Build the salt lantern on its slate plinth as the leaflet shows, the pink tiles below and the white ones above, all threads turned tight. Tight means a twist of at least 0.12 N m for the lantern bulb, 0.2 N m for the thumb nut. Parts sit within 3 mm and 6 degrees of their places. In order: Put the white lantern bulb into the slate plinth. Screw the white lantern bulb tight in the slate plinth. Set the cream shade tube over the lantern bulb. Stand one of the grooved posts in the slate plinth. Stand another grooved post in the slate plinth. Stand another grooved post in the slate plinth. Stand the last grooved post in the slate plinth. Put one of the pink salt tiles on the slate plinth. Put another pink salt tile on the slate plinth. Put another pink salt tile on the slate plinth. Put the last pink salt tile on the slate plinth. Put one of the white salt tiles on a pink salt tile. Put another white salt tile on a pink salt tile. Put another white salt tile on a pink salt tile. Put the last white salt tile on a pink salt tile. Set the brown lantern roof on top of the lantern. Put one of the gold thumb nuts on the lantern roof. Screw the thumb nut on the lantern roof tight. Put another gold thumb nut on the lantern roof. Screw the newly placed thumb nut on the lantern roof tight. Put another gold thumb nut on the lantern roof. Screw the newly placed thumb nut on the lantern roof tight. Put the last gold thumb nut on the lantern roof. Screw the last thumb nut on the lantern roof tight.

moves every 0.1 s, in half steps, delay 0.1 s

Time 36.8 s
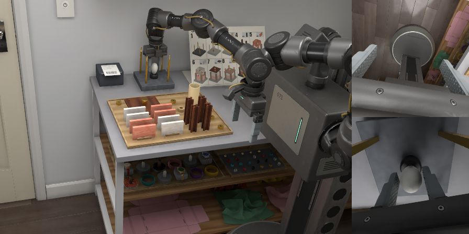C531 R485725738500600500589500545046e537648704 L562668524500600500466500594110e620586487

hold
R502500501
hold
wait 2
R500500500502452501500
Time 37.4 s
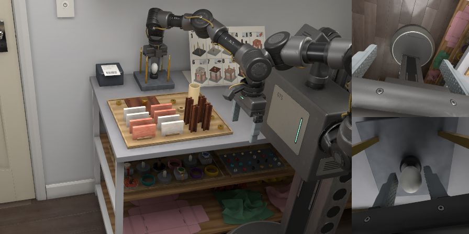C531 R485725738500600500589500545046e537648704 L562668524500600500466500594110e620586487

R500500500502402501500
R501498498500382500500
R501498498500380500500
R500500500500380500500
